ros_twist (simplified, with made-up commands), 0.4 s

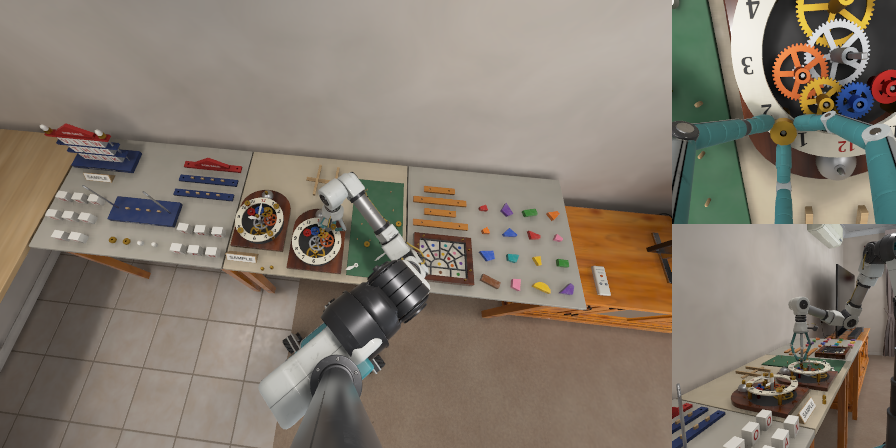R 393 -326 84, 0 0 -100, 99 17 0, 21, tips 0 -17 199, 14 9 200, -15 9 200. Base. Head -39 67. Camera 20 -45 1228, 30 -24 -92, -62 -78 0

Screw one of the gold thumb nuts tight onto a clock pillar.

twist: {linear: {x: 0.001, y: 0.001, z: 0.001}, angular: {x: 0.00, y: 0.00, z: 1.39}}
gripper: {position: 0.028}
thumb: {thumb_x: 0.000, thumb_y: -0.013, thumb_z: 0.000}
index: {index_x: 0.013, index_y: 0.007, index_z: 0.001}
middle: {middle_x: -0.010, middle_y: 0.008, middle_z: 0.001}
cmd_vel: {linear: {x: 0.000, y: 0.000}, angular: {z: 0.000}}
head: {pan: 0.00, tilt: 0.00}
